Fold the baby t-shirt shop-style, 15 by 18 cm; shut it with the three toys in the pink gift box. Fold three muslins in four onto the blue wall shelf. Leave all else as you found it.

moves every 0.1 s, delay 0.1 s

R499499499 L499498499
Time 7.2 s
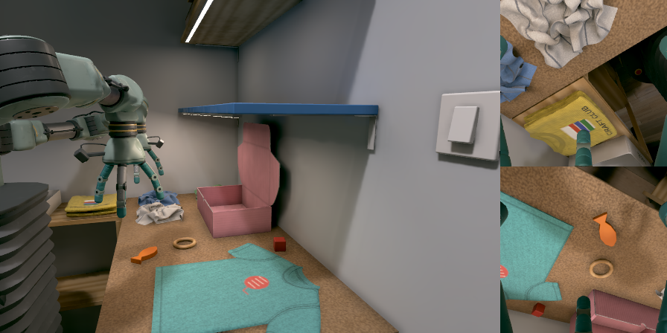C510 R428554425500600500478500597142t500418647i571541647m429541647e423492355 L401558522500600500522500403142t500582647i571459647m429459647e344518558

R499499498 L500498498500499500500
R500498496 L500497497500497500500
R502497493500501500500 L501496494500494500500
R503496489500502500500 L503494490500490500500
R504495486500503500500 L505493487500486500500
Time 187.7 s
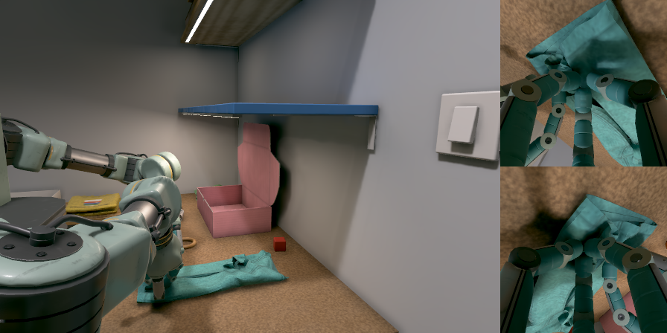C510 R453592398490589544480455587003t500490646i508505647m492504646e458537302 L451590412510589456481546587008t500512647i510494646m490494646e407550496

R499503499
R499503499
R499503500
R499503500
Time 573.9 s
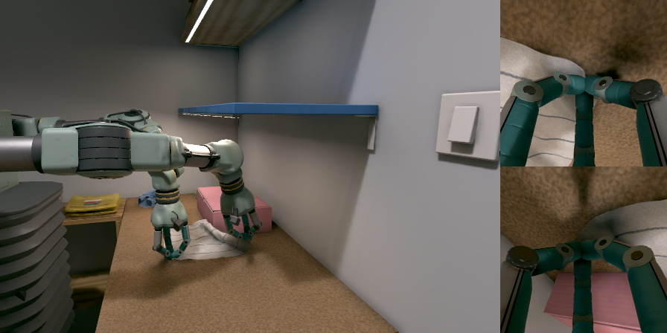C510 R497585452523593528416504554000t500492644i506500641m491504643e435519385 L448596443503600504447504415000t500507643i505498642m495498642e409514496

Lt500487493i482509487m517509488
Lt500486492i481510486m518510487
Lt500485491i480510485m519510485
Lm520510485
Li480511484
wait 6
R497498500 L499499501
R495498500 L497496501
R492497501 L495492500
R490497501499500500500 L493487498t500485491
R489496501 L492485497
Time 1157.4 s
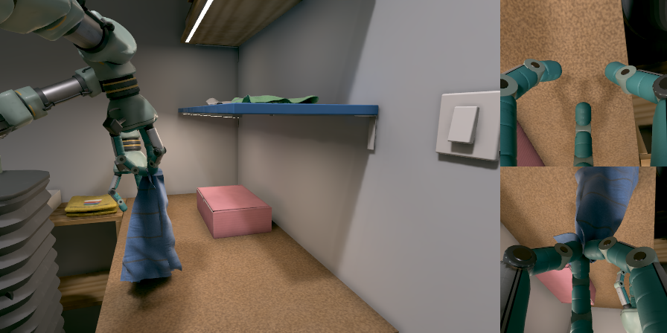C510 R448530405519596521414506550000t500491643i507504643m494500642e429470323 L420566459510599488416502445048t500532646i528484647m472484647e380473517

R495472501501499497500 L496498502
R495472501501498497500 L496499502
R495471501501498497500 L497499502
R496471501502499498500 L497499502
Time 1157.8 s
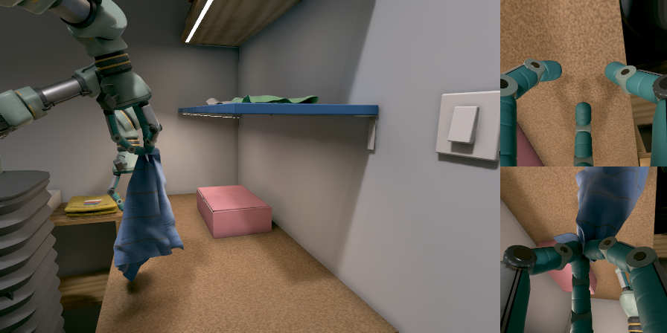C510 R447519406523594523413509549000t500491643i507504643m494500642e426465322 L419566460510599488416502445048t500532646i528484647m472484647e379473518

R497471501502499498500 L497499502
R497471501502499497500 L497499502
R498473500501499497500 L497499502
R498476500501499498500
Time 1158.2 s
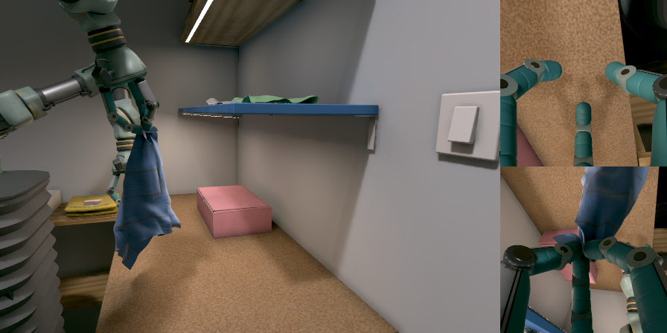C510 R446509406526593526413511548000t500491643i507504643m494500642e423461321 L418566461510599488416502445048t500532646i528484647m472484647e379473519

R498482500 L498499501
R498489500500500499500
R499494500500500499500
hold
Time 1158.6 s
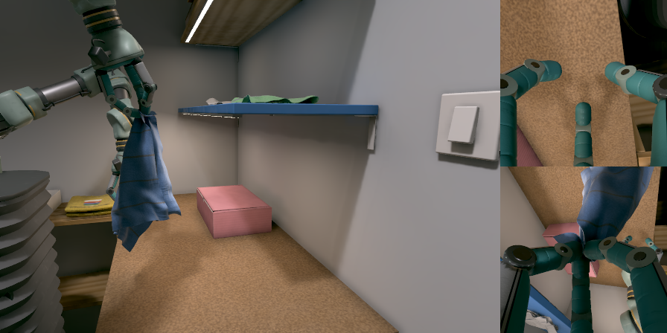C510 R446501406527592527413512547000t500491643i507504643m494500642e420458321 L418566461510599488416502445048t500532646i528484647m472484647e378473519

hold
hold
hold
hold
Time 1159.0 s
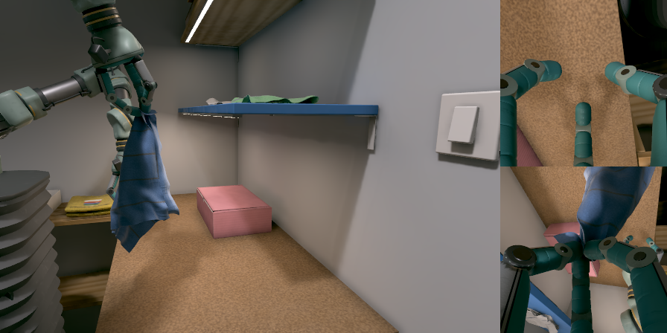C510 R446501406528592527413512547000t500491643i507504643m494500642e420458321 L418566461510599488416502445048t500532646i528484647m472484647e378473519

hold
hold
hold
hold
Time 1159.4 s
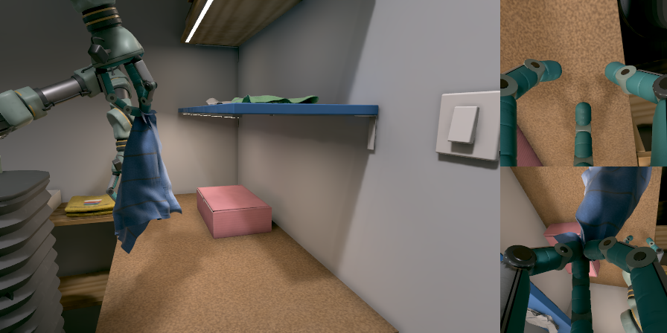C510 R446501406528592527413512547000t500491643i507504643m494500642e420458321 L418566461510599488416502445048t500532646i528484647m472484647e378473519

hold
hold
hold
hold
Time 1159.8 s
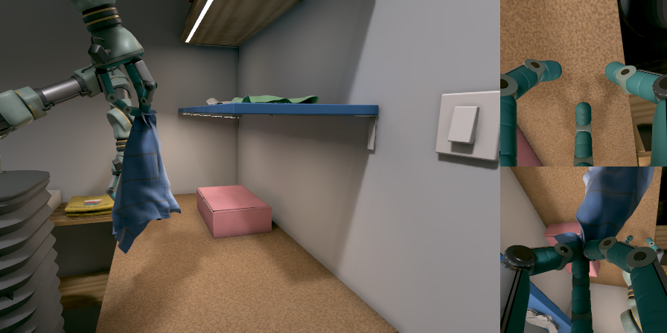C510 R446501406528592527413512547000t500491643i507504643m494500642e420458321 L418566461510599488416502445048t500532646i528484647m472484647e378473519

hold
hold
hold
hold
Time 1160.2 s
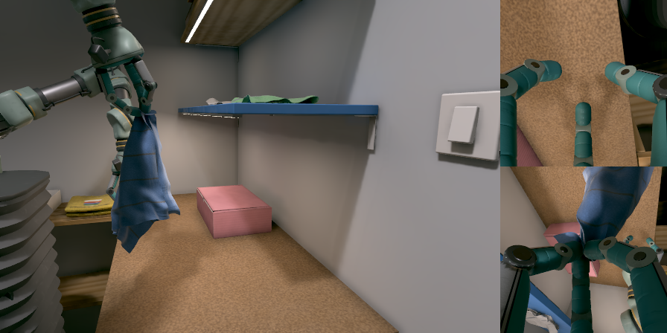C510 R446501406528592527413512547000t500491643i507504643m494500642e420458321 L418566461510599488416502445048t500532646i528484647m472484647e378473519

hold
hold
hold
hold
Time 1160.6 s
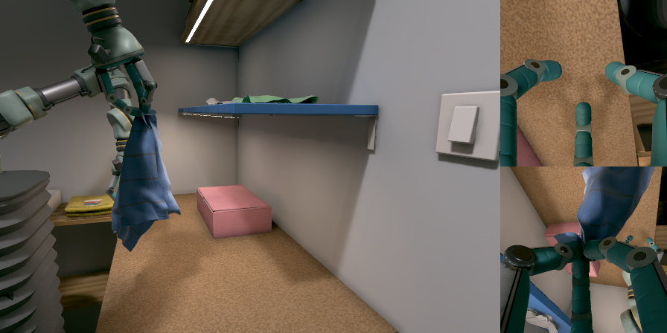C510 R446501406528592527413512547000t500491643i507504643m494500642e420458321 L418566461510599488416502445048t500532646i528484647m472484647e378473519

hold
hold
hold
hold
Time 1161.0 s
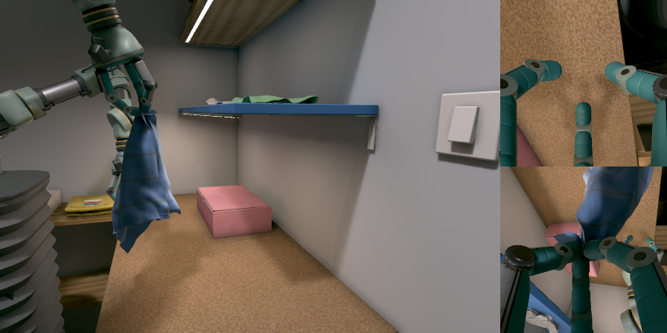C510 R446501406528592527413512547000t500491643i507504643m494500642e420458321 L418566461510599488416502445048t500532646i528484647m472484647e378473519

hold
hold
hold
hold
R498499501501501500500 L498498502
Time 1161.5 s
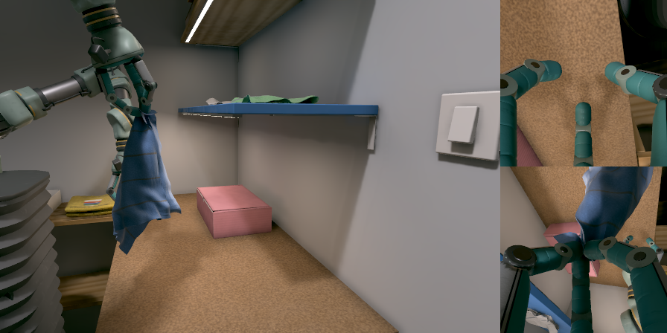C510 R446501406528592527413512547000t500491643i507504643m494500642e420458321 L418566461510599488416502445048t500532646i528484647m472484647e378473519

R497499502501503501500 L497498504500499500500
R495499504502506502500 L495497507499498500500
R494498506503509502500 L493497510499497500500
R492499508504512503500 L492496513499496500500e487506515
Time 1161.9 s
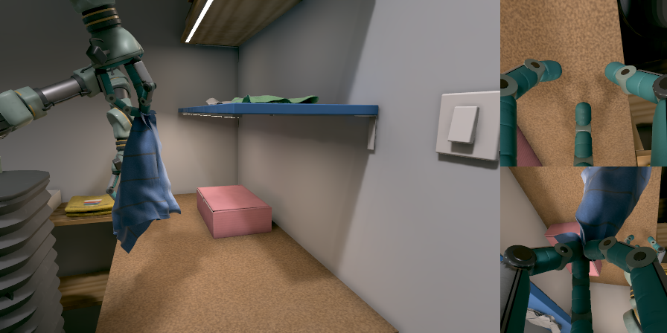C510 R445501407527592527414511551000t500491643i507504643m494500642e421458322 L417566463510599488417502444048t500532646i528484647m472484647e377473521

R491499510505513504500 L491496515499496500500e485511519
R490499510505514504500 L491496515498496501500
R491499510505514504500 L491496515498496501500
R491499510505514504500 L492496515499496500500
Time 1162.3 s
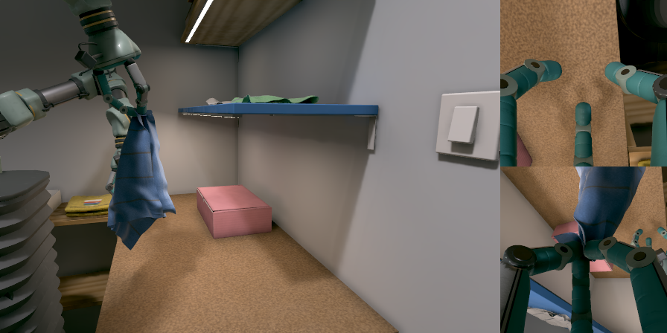C510 R443501410528592528424503565000t500491643i507504643m494500642e421457324 L415565468510599486420500440048t500532646i528484647m472484647e371475527

R491499510506514505500e501497509 L492496515499496500500
R491499510505514505500 L492496514499496500500
R491499510505514504500 L492497513499496501500e486508512
R492499510505514504500 L492497513499496501500e486511513
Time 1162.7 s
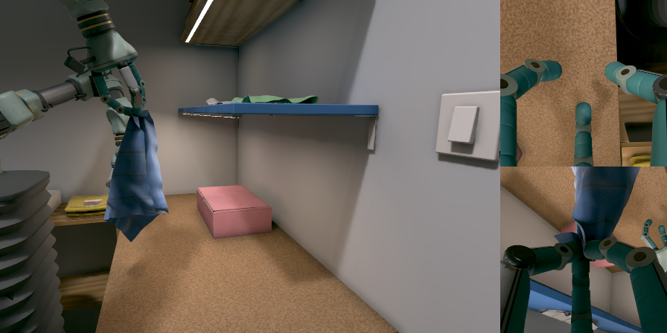C510 R440501414528592529437494578000t500491643i507504643m494500642e421455327 L412564474511598485423499436048t500532646i528484647m472484647e364476532

R492500510505514505500i478487483 L493497513499496501500e486510512
R492500510505514505500 L493497512500496500500e487507510
R492500511505514505500 L493497512500496500500e487503508
R491499511505514505500 L494497511500496500500e489502506
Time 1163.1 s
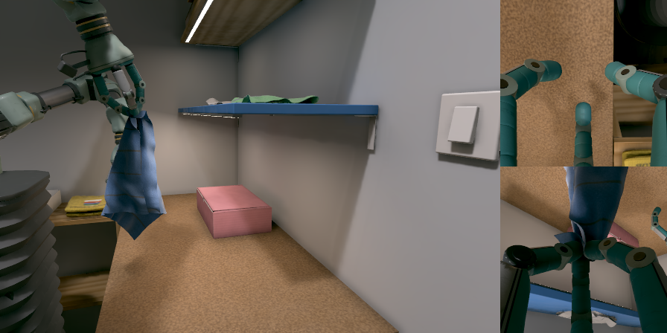C510 R437502419528591530454486587000t500491643i507504643m494500642e422454331 L409563479511598484427497432048t500532646i528484647m472484647e359479537

R491500511505514505500 L494497511500496501500e489504507
R492500511506514505500 L494497510500497501500
R492500511505513505500i478487483 L495497510500497501500
R492500511505513505500 L495498510500497500500e490508507
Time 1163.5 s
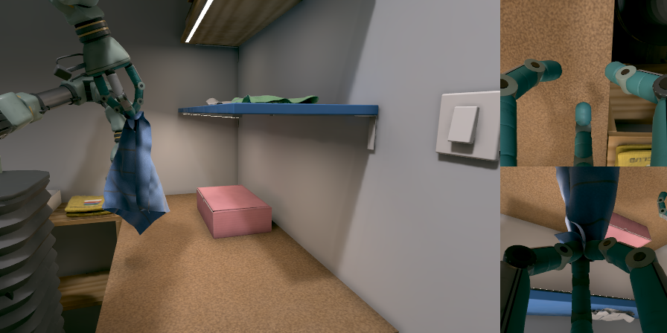C510 R434502424528591531474476594000t500491643i507504643m494500642e423454336 L407562484511598485430496428048t500532646i528484647m472484647e353481540

R492500511505514505500 L495498510499497500500e489509507
R492501512505514505500 L494498510499497500500e488508507
R491502512504513504500e507505515 L495498509500497501500e491505505
R491502511502509502500e525527523 L496498507500497501500
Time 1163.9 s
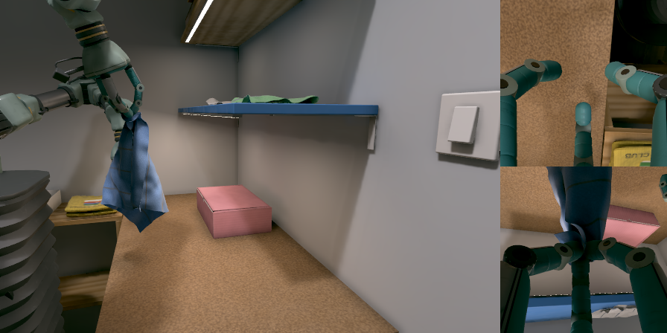C510 R431503428527591531491470595000t500491643i507504643m494500642e424453340 L406562488511598484433495426048t500532646i528484647m472484647e349483542

R494501507502507502500e542556531 L497498504
R498500503503507503500e540561528 L498498503500498500500
R500500501504507504500 L499499503
R497499503503507503500e510519513 L498498503
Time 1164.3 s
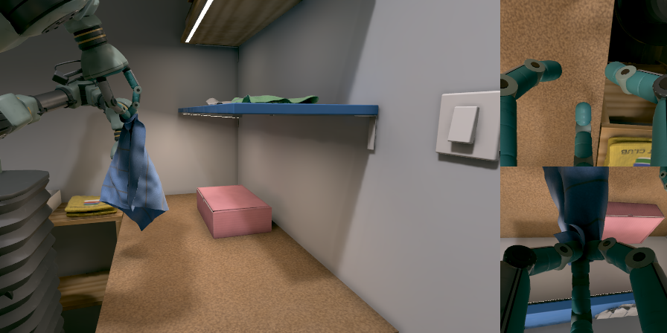C510 R429503432527591531503467594000t500491643i507504643m494500642e435468349 L404562491511598484435495424048t500532646i528484647m472484647e346484543

R494499507503509503500e511523523 L496497504500498500500
R492501510504512504500e514535535 L495497506500497500500
R492503513504514505500e513538539 L495498508500497501500
R493503513505514506500e508533537 L496499509500497501500e493507504
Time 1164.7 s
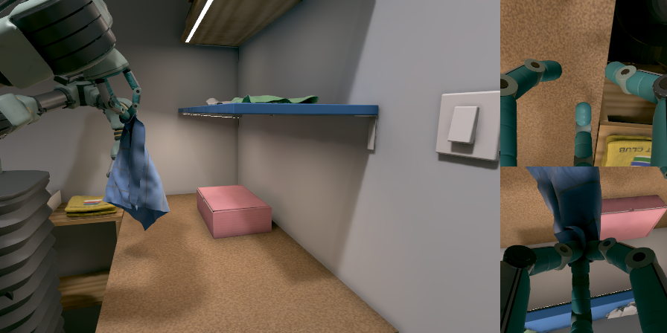C510 R428504434527591532516463591000t500491643i507504643m494500642e440478358 L404562492511598484438495422048t500532646i528484647m472484647e344485544

R493503513505514506500e504528534 L497499508e495509504
R492503512504514506500m521492485e502524531 L496499506500497500500e494510504
R492502511504513505500e500519527 L496497505
R493502510503511504500e499515522 L496498504500498500500
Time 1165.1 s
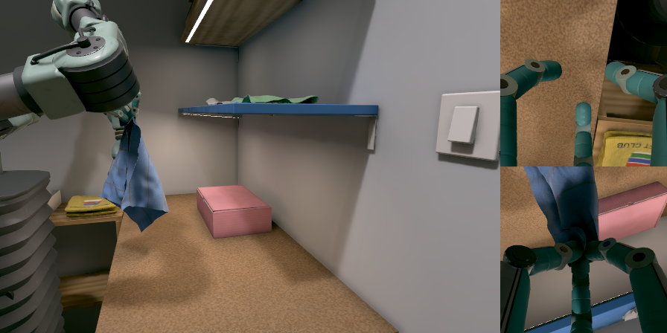C510 R425505440526591533535460584000t500491643i506504643m494500642e442489371 L403562496511598485440494420048t500532646i528484647m472484647e341487546

R495501507503508503500e499511515 L498498503
R497501504502505502500e499507509 L499499501500499500500
Re500505504
Rt500515492
